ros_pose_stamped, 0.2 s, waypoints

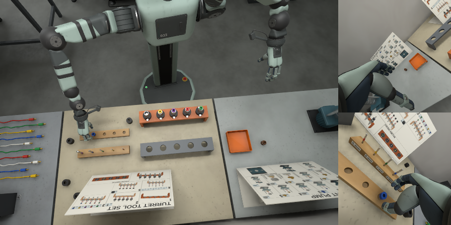R 443 -523 66, 0 -1 -100, 97 -25 0, 44, tips 12 11 104, 20 68 105, 5 68 105, -8 34 55. L 429 345 355, 0 0 -100, -100 0 0, 81, tips 13 10 103, 18 -89 104, 3 -89 105, -11 -90 102. Base. Camera 785 -162 1087, -33 7 -94, 23 97 0
right_pose: {position: {x: 0.4435, y: -0.5225, z: 0.0662}, orientation: {x: 0.791, y: 0.612, z: -0.001, w: 0.003}}
right_gripper: {position: 0.0440}
right_thumb: {thumb_x: 0.0120, thumb_y: 0.0113, thumb_z: 0.1038}
right_index: {index_x: 0.0199, index_y: 0.0677, index_z: 0.1050}
right_middle: {middle_x: 0.0052, middle_y: 0.0682, middle_z: 0.1049}
right_ring: {ring_x: -0.0082, ring_y: 0.0339, ring_z: 0.0553}
left_pose: {position: {x: 0.4294, y: 0.3448, z: 0.3546}, orientation: {x: 0.707, y: -0.707, z: -0.001, w: 0.001}}
left_gripper: {position: 0.0806}
left_thumb: {thumb_x: 0.0126, thumb_y: 0.0103, thumb_z: 0.1033}
left_index: {index_x: 0.0177, index_y: -0.0890, index_z: 0.1043}
left_middle: {middle_x: 0.0034, middle_y: -0.0895, middle_z: 0.1053}
left_ring: {ring_x: -0.0105, ring_y: -0.0901, ring_z: 0.1021}
base: {forward: 0.0000, left: 0.0000, turn_left: 0.000}

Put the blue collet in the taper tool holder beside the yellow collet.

right_pose: {position: {x: 0.4441, y: -0.5219, z: 0.0600}, orientation: {x: 0.792, y: 0.610, z: 0.000, w: 0.001}}
right_gripper: {position: 0.0362}
right_thumb: {thumb_x: 0.0130, thumb_y: 0.0163, thumb_z: 0.1038}
right_index: {index_x: 0.0199, index_y: 0.0622, index_z: 0.1050}
right_middle: {middle_x: 0.0052, middle_y: 0.0632, middle_z: 0.1049}
right_ring: {ring_x: -0.0082, ring_y: 0.0339, ring_z: 0.0547}
left_pose: {position: {x: 0.4295, y: 0.3442, z: 0.3547}, orientation: {x: 0.707, y: -0.707, z: 0.000, w: 0.001}}
base: {forward: 0.0000, left: -0.0002, turn_left: 0.000}
